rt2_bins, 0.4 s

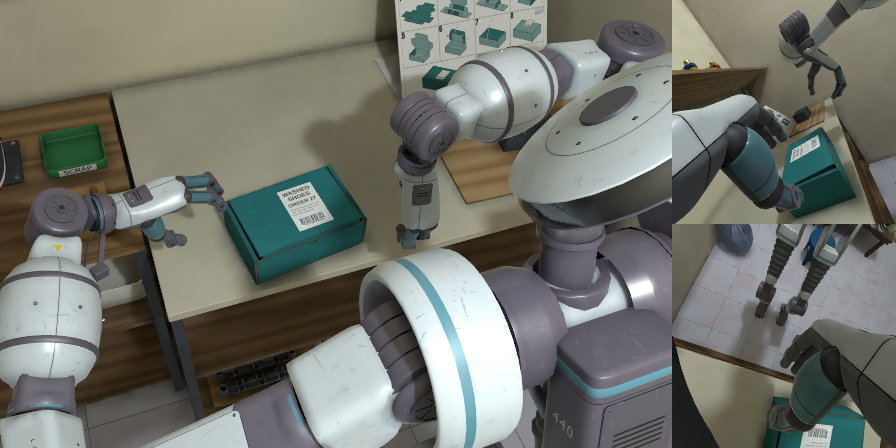R 457 -2 999, 57 -11 -81, -80 17 -58, 65, tips 21 15 153, 30 100 154, 6 100 154. L 535 378 1008, 13 -52 -84, -20 82 -54, 76, tips 22 -9 153, 30 -106 155, 5 -106 155. Base. Camera -217 465 1995, 54 -26 -80, -35 -93 7

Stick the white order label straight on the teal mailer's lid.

0 128 127 129 128 128 128 116 128 128 128 128 128 128 128 128 128 128 129 128 128 128 128 93 128 128 128 128 128 128 128 128 128 128 128 128
